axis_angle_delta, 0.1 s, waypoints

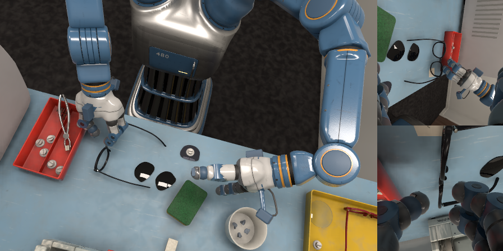R 578 -92 82, 47 15 -87, 9 97 22, 21, tips 0 -23 116, 15 21 117, -15 21 117. L 644 174 183, 22 -83 -52, 14 -50 86, 115, tips 0 72 116, 15 -71 117, -15 -71 117. Camera 774 71 719, -39 5 -92, -22 96 14

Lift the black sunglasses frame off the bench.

right position: 0.2 0.0 -0.2; rotation: -0.51 0.75 0.42 0.5; gripper: 2.2; thumb: 0.0 -0.1 0.0; index: 0.0 0.0 0.0; middle: 0.0 0.0 0.0
left position: 0.0 0.0 0.0; thumb: 0.0 -0.1 0.0; index: 0.0 0.2 0.0; middle: 0.0 0.2 0.0
